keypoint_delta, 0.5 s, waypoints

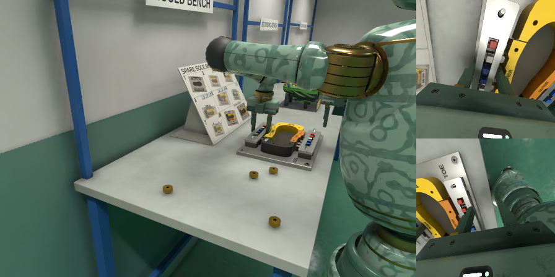R 458 309 940, 0 100 0, 89 0 -46, 53. L 211 361 1017, 0 100 0, 89 0 -46, 46. Base. Camera 409, 1 37 93, 100 -3 0

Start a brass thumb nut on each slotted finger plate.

L500499500514499493487499507 B500500500
